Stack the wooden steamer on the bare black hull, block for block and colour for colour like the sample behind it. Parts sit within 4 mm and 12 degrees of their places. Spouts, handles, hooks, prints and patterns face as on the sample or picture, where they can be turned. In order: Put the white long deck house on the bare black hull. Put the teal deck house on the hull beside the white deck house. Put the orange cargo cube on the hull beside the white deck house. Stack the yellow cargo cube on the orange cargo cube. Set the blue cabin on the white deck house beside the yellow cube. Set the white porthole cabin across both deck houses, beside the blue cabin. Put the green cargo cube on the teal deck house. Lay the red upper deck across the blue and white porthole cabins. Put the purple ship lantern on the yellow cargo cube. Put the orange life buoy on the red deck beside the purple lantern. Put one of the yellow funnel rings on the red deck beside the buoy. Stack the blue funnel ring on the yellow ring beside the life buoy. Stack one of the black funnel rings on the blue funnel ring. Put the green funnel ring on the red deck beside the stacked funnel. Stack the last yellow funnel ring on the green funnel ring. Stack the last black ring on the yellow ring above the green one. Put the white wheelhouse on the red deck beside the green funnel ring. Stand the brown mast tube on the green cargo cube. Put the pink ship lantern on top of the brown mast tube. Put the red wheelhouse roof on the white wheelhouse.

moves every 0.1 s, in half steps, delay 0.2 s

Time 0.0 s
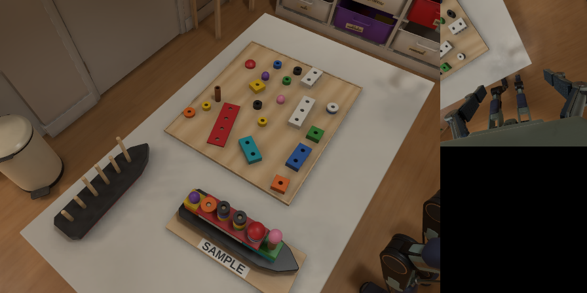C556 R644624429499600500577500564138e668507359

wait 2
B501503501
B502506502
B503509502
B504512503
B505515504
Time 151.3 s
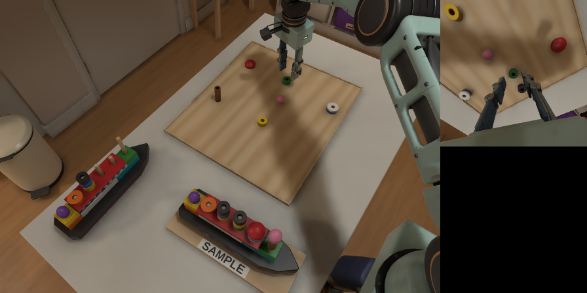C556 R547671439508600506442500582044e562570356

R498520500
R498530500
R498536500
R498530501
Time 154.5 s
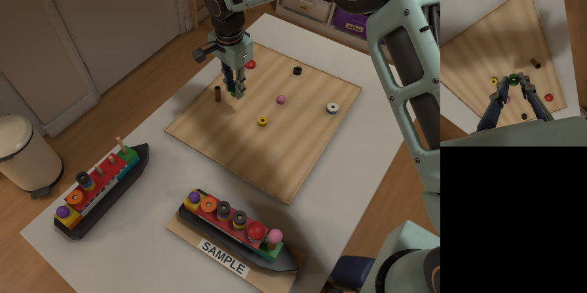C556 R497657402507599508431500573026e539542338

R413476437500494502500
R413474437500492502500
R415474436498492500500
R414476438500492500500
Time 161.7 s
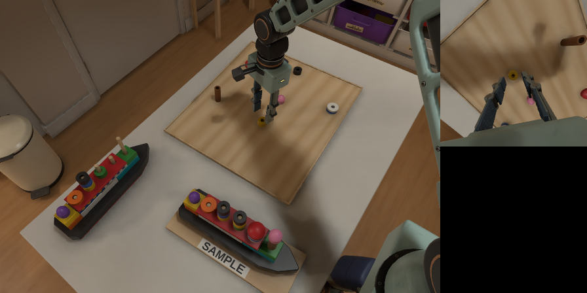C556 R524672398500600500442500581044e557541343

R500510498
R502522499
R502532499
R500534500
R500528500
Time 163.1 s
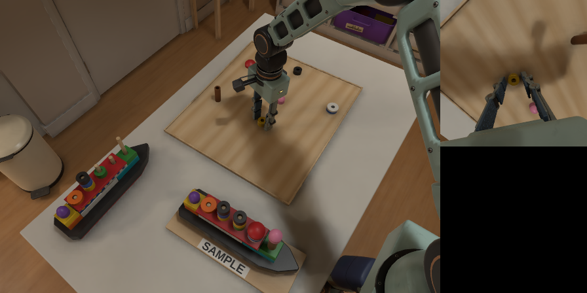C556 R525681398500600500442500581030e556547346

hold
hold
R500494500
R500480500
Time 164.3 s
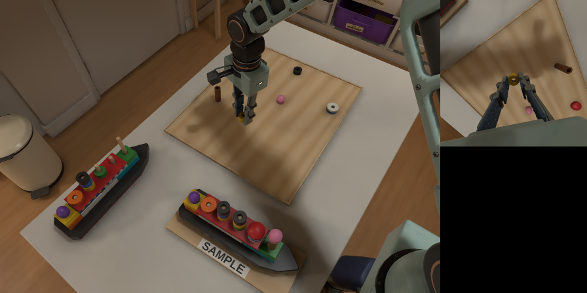C556 R505664388500600500438500578026e547536337

R410464457500490500500
R410466455500490500500
R408466455500490502500
R410466455500490502500
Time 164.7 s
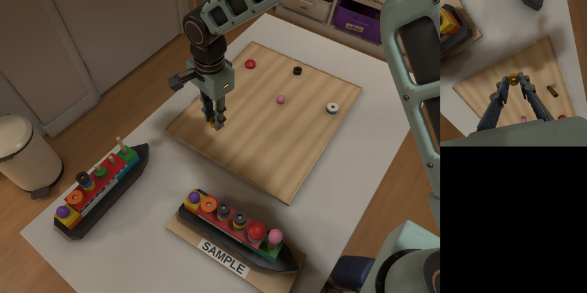C556 R485656378500600500431500573026e538534331

R410464455500490500500
R410466455500490500500
R408466455500490500500
R408468455500490500500
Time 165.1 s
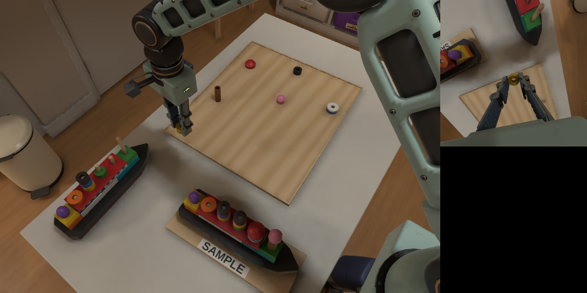C556 R463647366500600500425500566026e529534326

R408474455500490502500
R406482454500490502500
R404490454500490500500
R404498454500492500500
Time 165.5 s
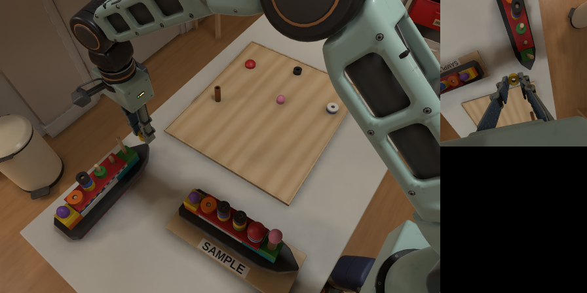C556 R445642357500600500421500561026e518539322

R412508456500494502500
R423518460501496502500
R445526474501498502500
R468528486
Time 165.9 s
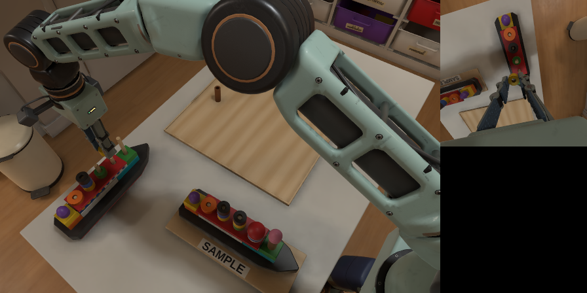C556 R424644346500600500418500557026e504552316

R487522495
hold
hold
hold
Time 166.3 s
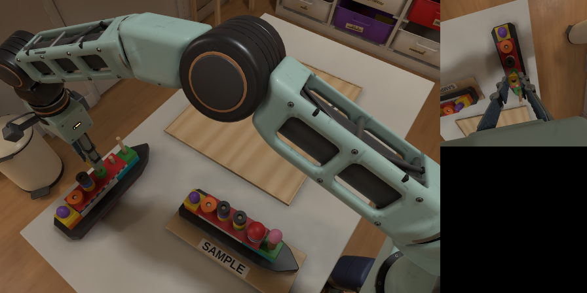C556 R421648345500600500418500557026e501556315

hold
R498508500
R498516501
R500518502
R500518500
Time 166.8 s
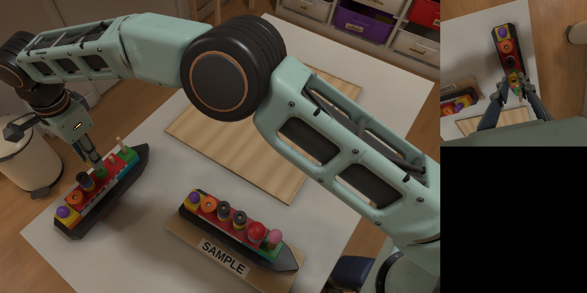C556 R421649345500600500418500557026e501557315

R500524500
R500532500
R500530500
R500522498
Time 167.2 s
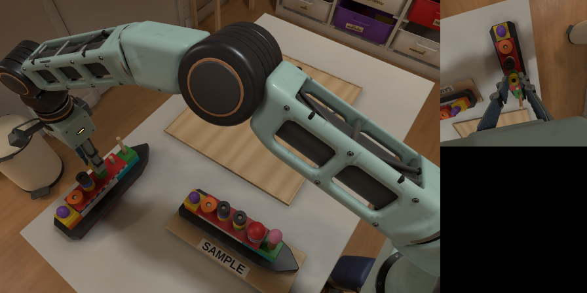C556 R421654345500600500418500557026e500560316

hold
R500502500
hold
hold
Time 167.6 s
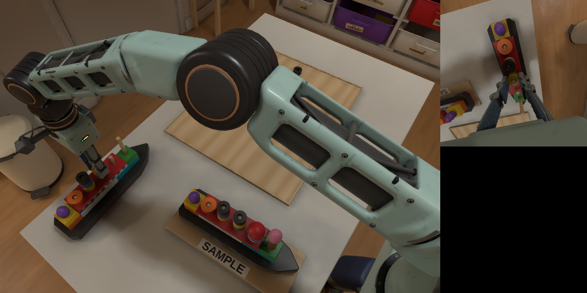C556 R421658345500600500418500557026e500561316

R500502500500500500518
hold
hold
hold
hold
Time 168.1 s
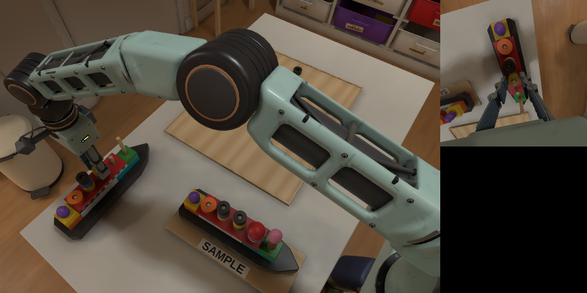C556 R421658345500600500418500557044e499561316

hold
R500492500
R500478500
R501460502
R503444505
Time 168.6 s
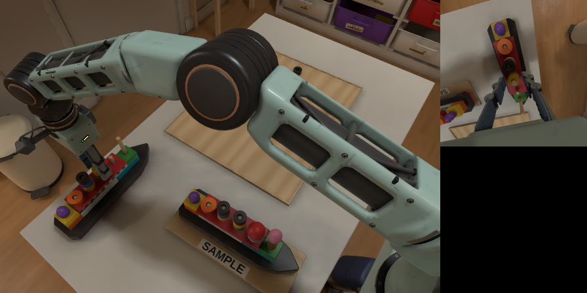C556 R421656345500600500418500557044e500560316

R516442512
R535454527500500498500
R557472543
R574484558502502499500
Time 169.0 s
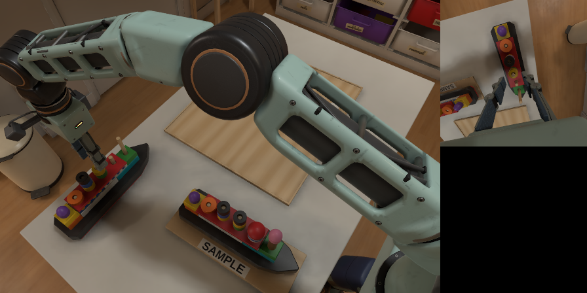C556 R425644348500600500418500557044e504553316

R584492562503502497500
R585498564503504495500
R587504567505504495500
R587510565505504495500
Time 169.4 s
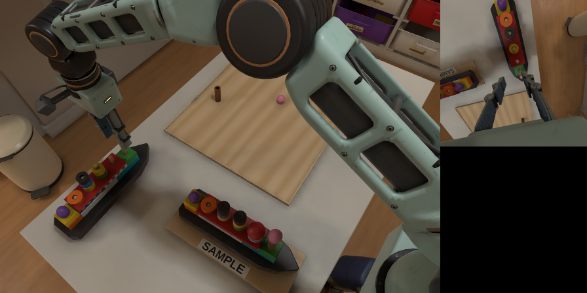C556 R442642362502600503419500558044e514543322

R585514564505504495500
R585516566505504495500
R585516564505502497500
R587516565505502497500
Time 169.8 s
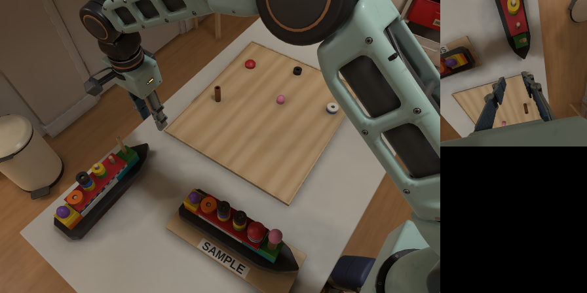C556 R461645376505600507421500561044e523539326

R587516567505504495500
R583516564505504495500
R587518565505504495500
R585516564505504495500
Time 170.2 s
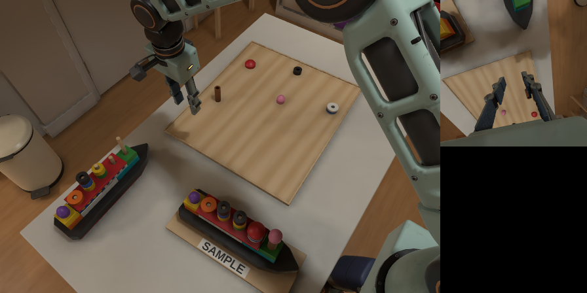C556 R478648389507599510422500562044e531538331

R587516567505504495500
R585516566505504495500
R587518565505504495500
R585518564505504495500
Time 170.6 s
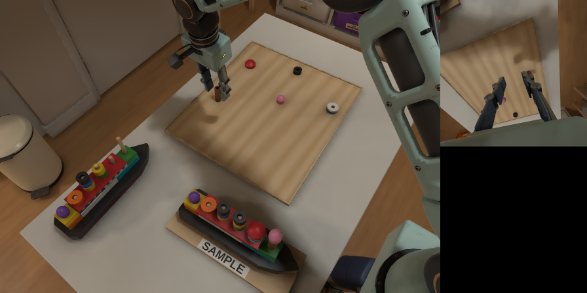C556 R497652404511599513424500565044e538540336

R585516566505504495500
R587516567505504495500
R585516564505502497500
R585516564505502495500
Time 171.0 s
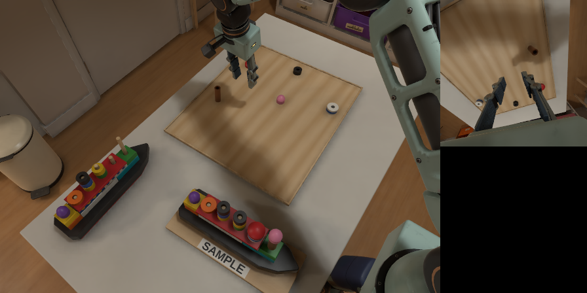C556 R518656420515597516426500567044e545545342

R587516565505504495500
R587518565505504495500
R585518564505504497500
R585518566505502497500
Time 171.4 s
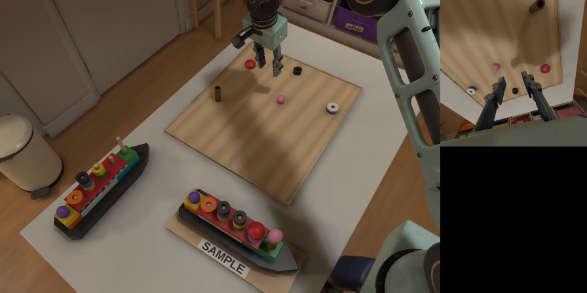C556 R535659433518597519428500569044e552552348

R578526560
R564536549502500499500
R541540533
R520536517
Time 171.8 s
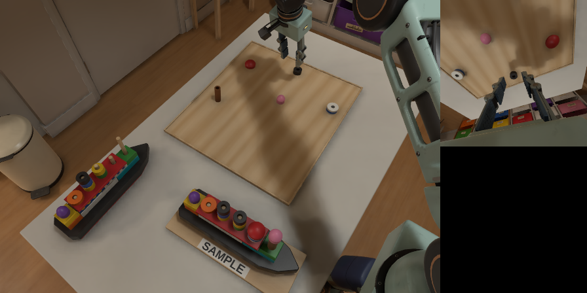C556 R552664446520596520429500570044e559565354

R507524506
R501510502
hold
hold
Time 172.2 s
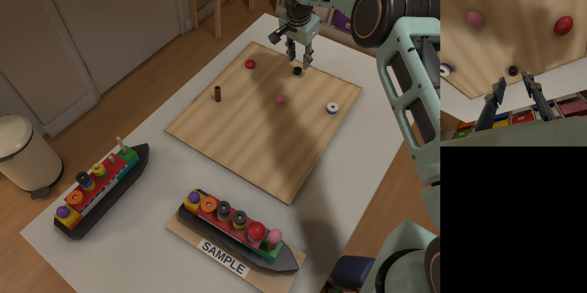C556 R557671450520596521428500570044e560571356

hold
R500510500
R500522500
R498530500
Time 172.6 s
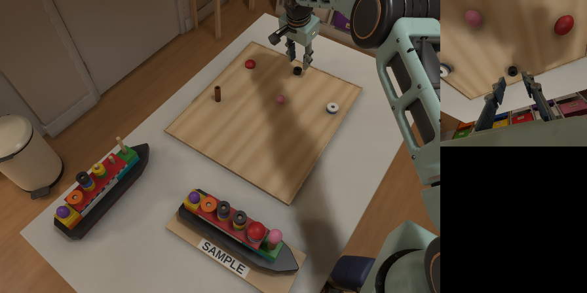C556 R557672450521596521428500570044e560571356

R498532500
R500530500
R502522500
R500510500
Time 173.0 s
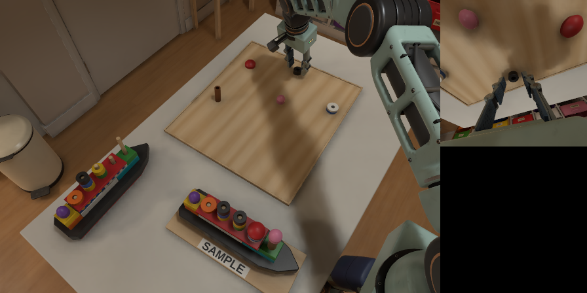C556 R557679450521596521429500570044e560576357

hold
hold
hold
R500500500500500500470
hold
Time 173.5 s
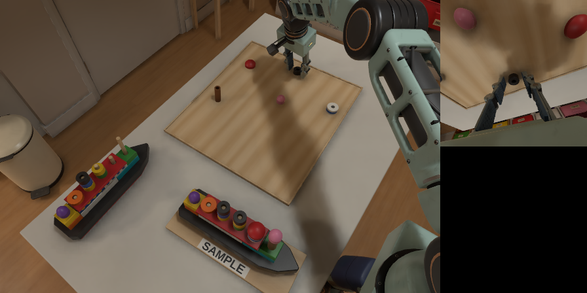C556 R557680450521596521428500570044e559577357

hold
hold
hold
hold
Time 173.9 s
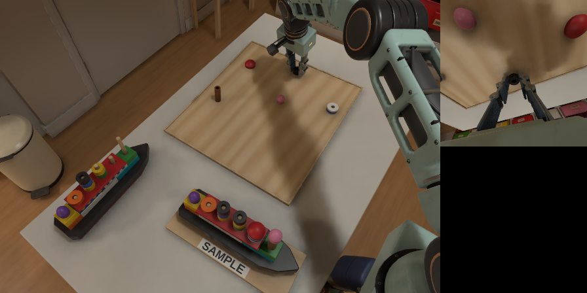C556 R556680450521596521428500570027e559577357

R500498500
R500488500
R498474500
R488460491
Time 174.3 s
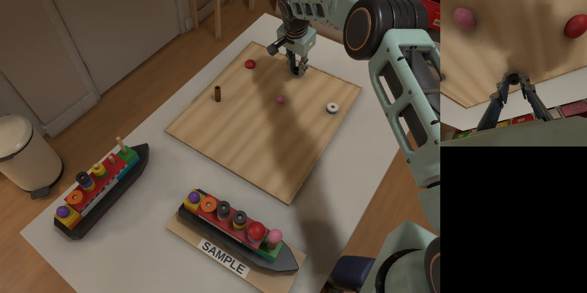C556 R556679450521596521428500570026e560576357

R472452479
R448456460
R429466445e473434477
R420474439500498500500
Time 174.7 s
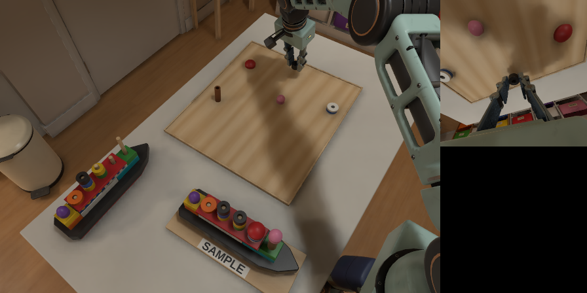C556 R550670445520596521428500570026e557564354

R419476437
R419478437498496500500
R417478436498496500500
R418478439498496500500
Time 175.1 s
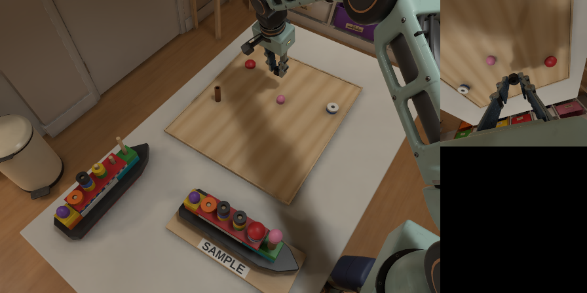C556 R533664431520595522427500568026e549552347

R420480439
R418478439500498500500
R419478437500496500500
R419478437
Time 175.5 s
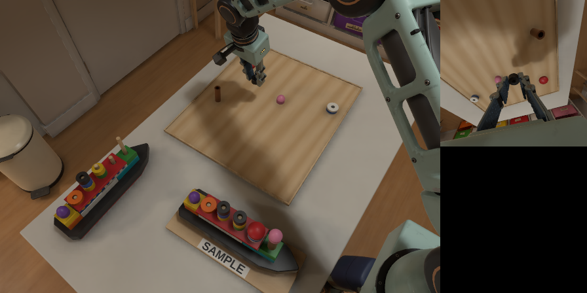C556 R515660417520595523425500567026e539544340

R418478439498496501500
R416478438498496500500
R418478439
R421480437500498500500
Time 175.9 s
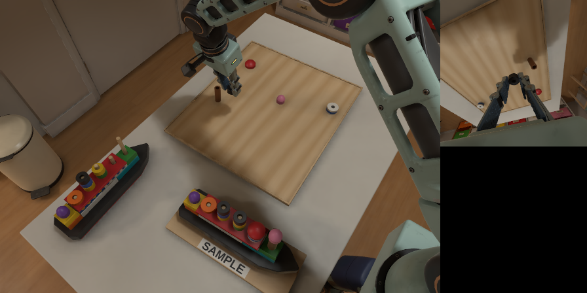C556 R496655403519595523423500564026e531539332

R420480439500496500500
R420478439500496500500
R416478438500496502500
R418478439500496500500
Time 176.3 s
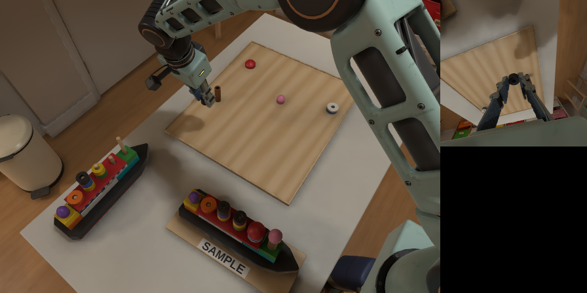C556 R476649388519595524422500562026e523537325

R419478437498496500500
R418480439
R418480439500496500500
R417482436
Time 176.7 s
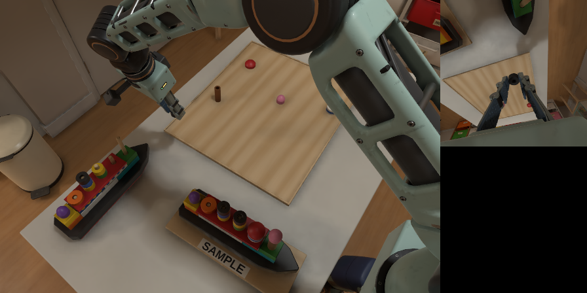C556 R461645375518596523420500560026e515539318

R417484436500496500500
R418488439
R416494438500496502500
R416500438
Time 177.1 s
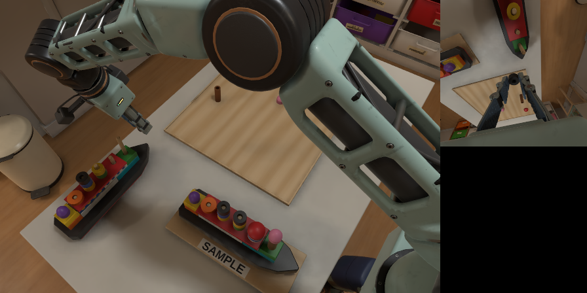C556 R442641361518595524419501558026e505544312

R417506436
R429514445500498500500
R443522455
R464526472
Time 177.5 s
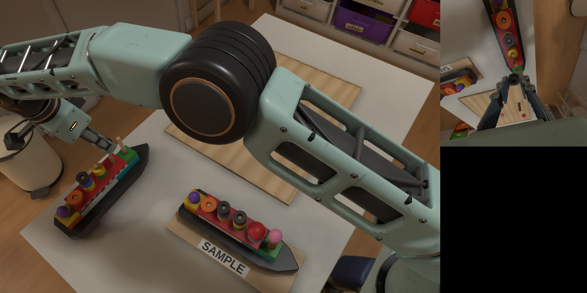C556 R425642348517596524418501557026e495557304

R482524489
R494514499
hold
hold
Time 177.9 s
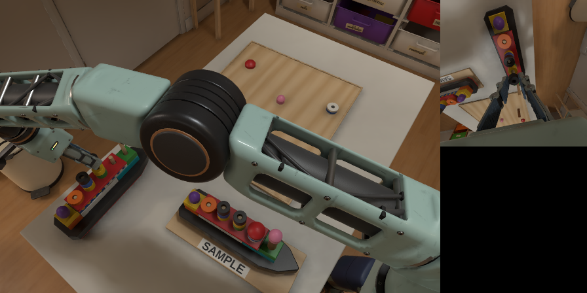C556 R420647344517596524418500557026e491564302

R500500500
R500502500
R500508500
R500516498
R500520498
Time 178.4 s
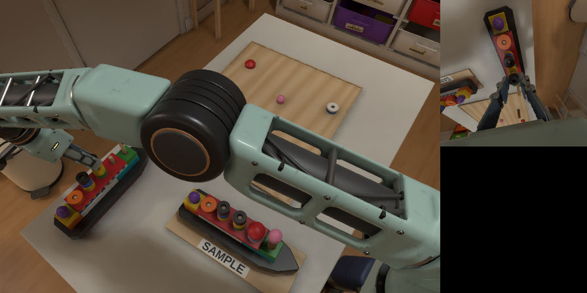C556 R420648344517596524418500557026e491564302

R500518500
R500518500
R500516500
R500510500
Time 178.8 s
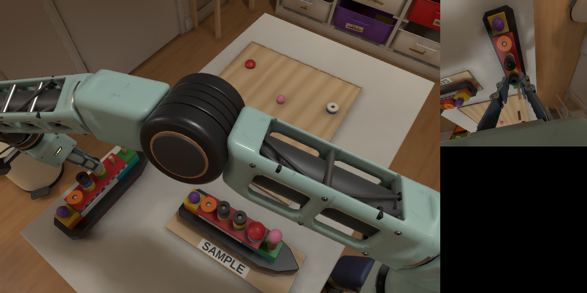C556 R420652344517596524418500557026e490566302

hold
hold
R500500500500500498524
hold
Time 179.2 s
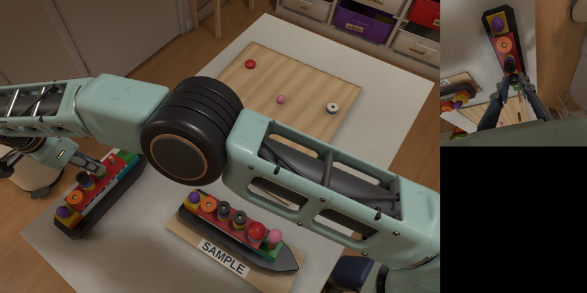C556 R420653344517596524418500557026e490566302

hold
hold
hold
hold
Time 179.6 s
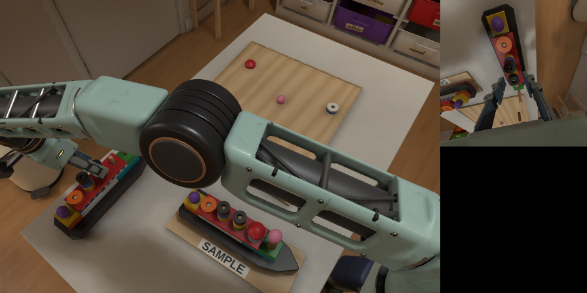C556 R420653344518595524418501557050e490567302

R500494500
R500480500
R503464503
R509450504
R524452510500502502500
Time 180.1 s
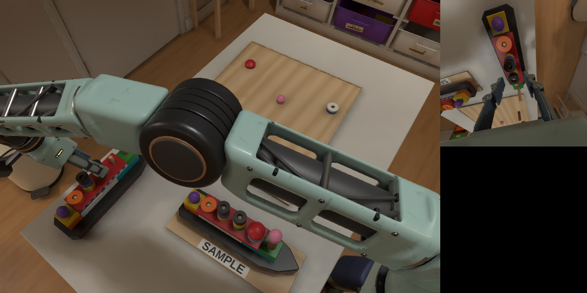C556 R420649344518595524418501557050e490565302

R549468520
R573484530498506501500
R590494535496508501500
R596498538495510503500
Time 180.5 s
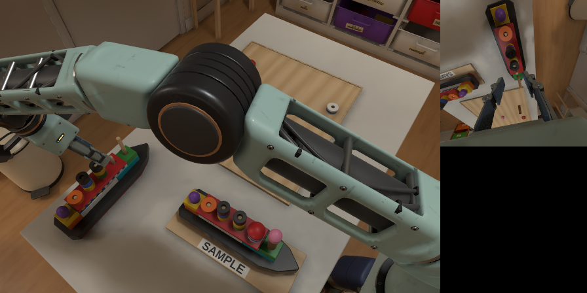C556 R428642347517596524418500558050e498549305

R600500539495514503500
R601504540495516503500
R601512540495514503500e561460529
R598514539495514503500
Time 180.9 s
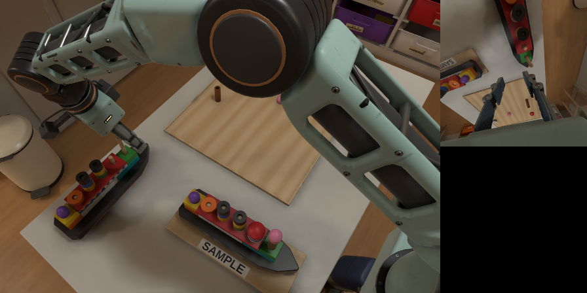C556 R452642357516597519425499566050e512535311

R599516541495516503500
R596516538495514503500
R600518539495514503500
R599516541495514505500
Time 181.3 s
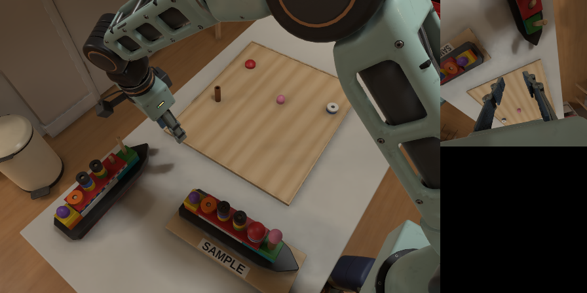C556 R471645365515598515432499573050e525528316

R597516541495514505500
R598516539495516503500
R600516539497516503500
R598516539497514505500
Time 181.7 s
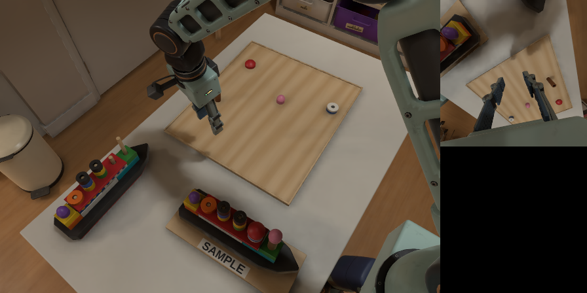C556 R493649374513599509440500580050e536525321

R600516539497514505500
R597516541497514505500
R597518541497514505500
R597518541497514503500
